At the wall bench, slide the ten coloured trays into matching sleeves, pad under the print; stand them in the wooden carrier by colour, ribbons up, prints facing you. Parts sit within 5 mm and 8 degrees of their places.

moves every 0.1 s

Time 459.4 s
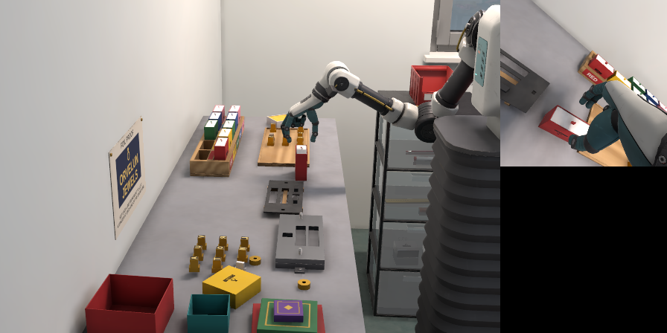C520 R540653742501600500400501507057t515511625i524582625m506583625r490540566l478539560e635636728

R504518499t500502500i500499500m500499500r499500500l501500500
R502518499t500508499i500496500m500496499r500500499l501500499
R501516499t500498500i500499500m500499500r500500501l500500501
R501513499t500498500i501500500
R501507499i500501500
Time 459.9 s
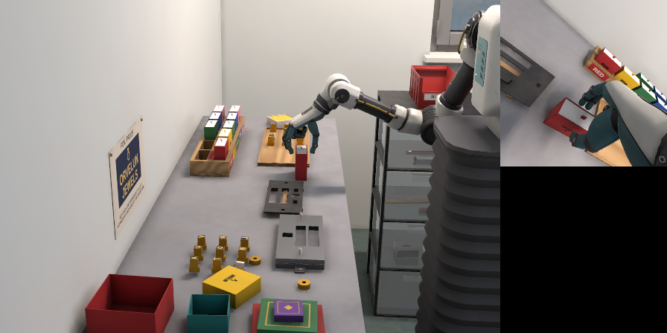C520 R540662742500600500400500507051t515514624i524580625m506580625r490540566l478539560e639638726

hold
R500499499
Rt500506500i500494500m500494500
Rt500512500i500488500m500488500
Rt500502500i500498500m500497500
Rt500506499i500498499m500497499r500500499l501500499
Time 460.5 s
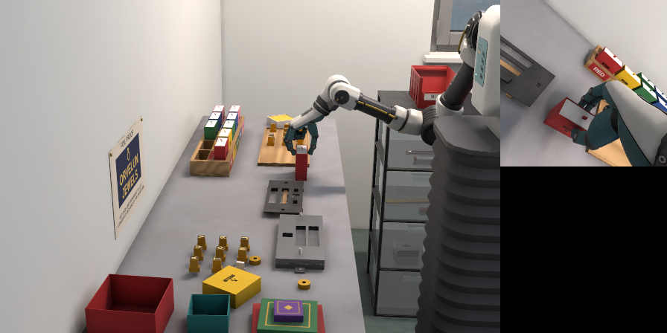C520 R540662742500600500400500507036t515521625i524572626m506572626r490540566l478539560e639638726

Rt500503500i500496500m500496500r499500500l501500500
Ri500495500m500495500r500500501
Rt500499500i500496500m500499500r500500501
Rt500504499i500500499m500499499r500500499
Rt501511498i500498499m500497499r500500497l500500498
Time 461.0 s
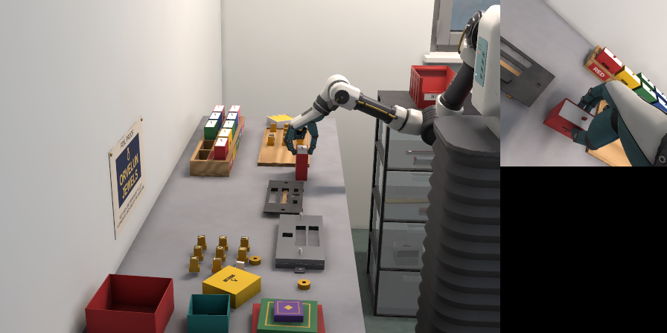C520 R540662742500600500400500507034t515522624i524570625m507571625r490540566l479539560e639638726

Rt501516497i499495499m500494498
Rt501514497r500500497l501500497
Ri499492499m499492498r500500497
Rr500500497l501501498
Rr500500497l500500498
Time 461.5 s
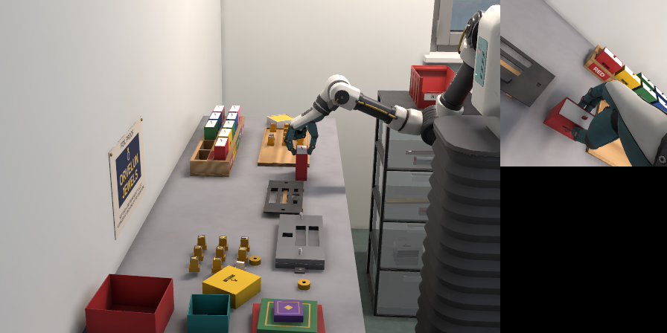C520 R540662742500600500400500507031t515524624i524570625m506570625r490540561l479540556e639638726

Rr500500497l500500498
hold
R500494499t501514497r500501497l500501498
R500486499
R496477504501501501500
